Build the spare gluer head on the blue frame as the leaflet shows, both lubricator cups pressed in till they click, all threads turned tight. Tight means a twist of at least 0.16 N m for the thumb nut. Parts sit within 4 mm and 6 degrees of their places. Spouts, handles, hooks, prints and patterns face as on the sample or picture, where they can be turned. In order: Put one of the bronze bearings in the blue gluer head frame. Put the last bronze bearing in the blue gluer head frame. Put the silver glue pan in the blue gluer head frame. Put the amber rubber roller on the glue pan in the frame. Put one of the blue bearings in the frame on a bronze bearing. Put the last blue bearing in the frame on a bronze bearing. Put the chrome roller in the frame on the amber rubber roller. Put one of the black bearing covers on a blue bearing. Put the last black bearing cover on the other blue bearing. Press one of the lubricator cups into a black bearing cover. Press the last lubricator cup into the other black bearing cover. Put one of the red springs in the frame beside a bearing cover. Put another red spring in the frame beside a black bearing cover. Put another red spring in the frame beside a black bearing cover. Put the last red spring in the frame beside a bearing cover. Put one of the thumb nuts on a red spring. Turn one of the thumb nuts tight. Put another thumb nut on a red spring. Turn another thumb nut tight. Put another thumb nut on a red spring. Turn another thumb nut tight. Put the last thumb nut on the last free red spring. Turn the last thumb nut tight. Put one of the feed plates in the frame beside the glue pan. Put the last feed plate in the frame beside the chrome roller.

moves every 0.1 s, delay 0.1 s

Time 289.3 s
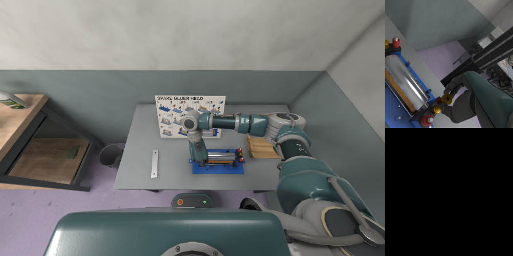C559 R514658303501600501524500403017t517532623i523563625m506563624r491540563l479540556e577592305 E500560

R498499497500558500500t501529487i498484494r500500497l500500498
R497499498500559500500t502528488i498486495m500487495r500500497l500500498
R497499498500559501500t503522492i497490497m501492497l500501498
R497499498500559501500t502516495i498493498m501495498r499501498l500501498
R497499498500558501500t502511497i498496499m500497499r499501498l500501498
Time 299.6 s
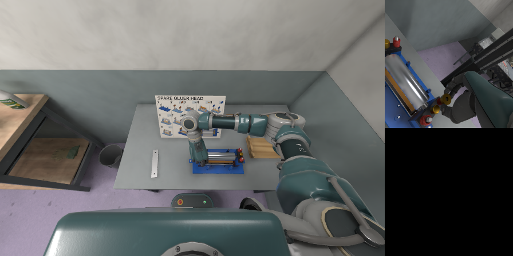C559 R514658303500600501527500404019t515530624i523565624m506563624r490541564l478539558e577591305 E500560

R500500497500552500500m499487494r500500497l501501498e536502474
R499500497500553500500t505532486i498485495m500487494r500500497l500500498
R498500498500553500500t507530488i498487496m500488495r500500497l500500498
R497500498500553500500t510527490i498489497m500489496r500500497l500500498
R498500498500553500500t512521493i498493498m500492497l500501498
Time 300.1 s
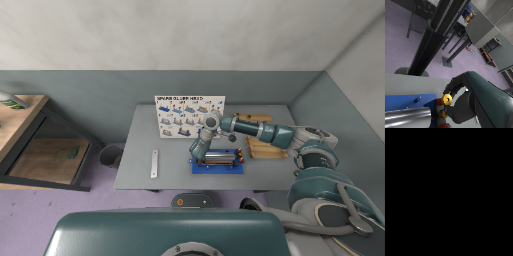C559 R513658303501600500432501426014t508533623i524561624m506561624r490540559l479540554e597593289 E500560

R499500498500554500500t513515496i498496499m500495499r500501497l500501498e533494464
R500500498500553500500t514510498i499498499m500499500l500501498
R500500496500550501500t513506499i499498499m500501500
R500499494500548501500t511500501i499499500m500503501r499501499
R499499493500547500500t507498501i499500500r499501500l500500501
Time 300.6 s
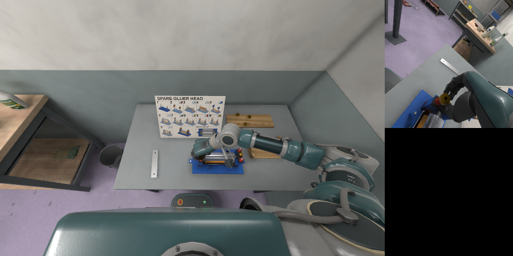C559 R513658304500600500400500499011t508536622i524565625m506560624r490541557l478541551e609592275 E500560

R498500492500546500500t508499501i500498500m500501501r500501502
R497500495501548501500t504502500i501499500r500500503l501499503
R497500497500550501500t504506499i501498500m500498500
R497500499500552500500t501507499m500497499
R498500500501554500500t502506499i500498500m500497499
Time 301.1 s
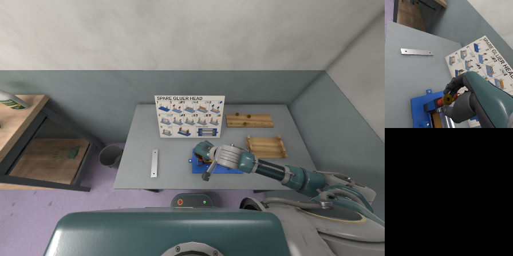C559 R513658303500600499433501574019t511531624i524565625m506564626r490542559l479540554e608603259 E500560

R498499500501543500500t504504500
R498499499501523500500i499499500m500499500r500500501
Rt504503500r500499502l500500501
Rt504503499l500499502
Ri500500499r500499502
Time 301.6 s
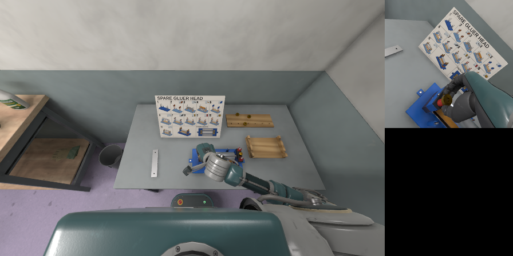C559 R513658304500600500475500597019t511530625i523564626m506563626r490541561l478540555e597617248 E500560

R498500500500511500500
R498499500500530500500t503503500r500500502l501500501
R497499499500534500500t501502500r500500501
R497499499501520500500t500501500i500500501m500501500r500500499l500500499e478514494
Rt500500499i500501501m500501500
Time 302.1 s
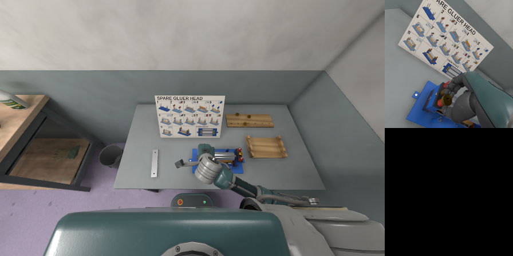C559 R513658304499600500509500600021t512528625i523565625m506564626r490541563l479539557e586625244 E500560

R500500500500501499500t500499500i500502501m500501500
Rt500498500i500503500m500502500
Rt500498500i500504500m500503500
Rt502495500i500506500m500507500r500500502l500500502
Ri500504500m500505499
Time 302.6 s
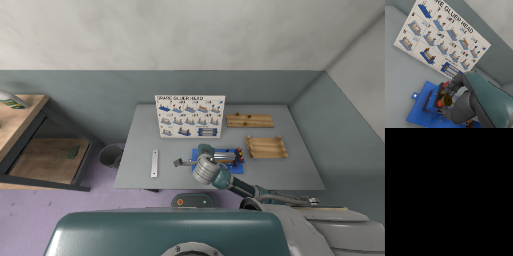C559 R513658304500600500511500599028t511526624i524569626m506567626r490540562l478539556e585626244 E500560

Rt502497500r500500502
Rt502499500r500500502l501500502
Rr500500502
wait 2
R499500499500477500500
R499501498500454500500
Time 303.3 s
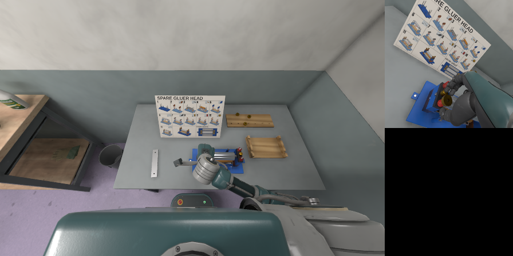C559 R513658304500600500509500600035t515522624i524572626m507572625r490540566l479539559e585625244 E500560

R501501498500444500500
R500500499500443501500e550447533
R499499499499444501500
R499499499499446500500
R499498500500449501500
